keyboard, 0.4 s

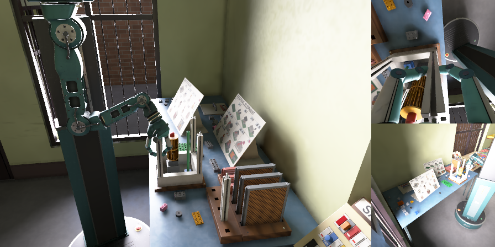R -117 609 943, 0 100 3, -86 -1 51, 20, tips 0 -19 150, 18 10 151, -13 7 149. Base. Camera 1565, 0 44 90, 100 1 0

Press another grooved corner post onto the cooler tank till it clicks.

> f2 z4 thumb 0 -18 8 index 23 13 14 middle -19 12 13
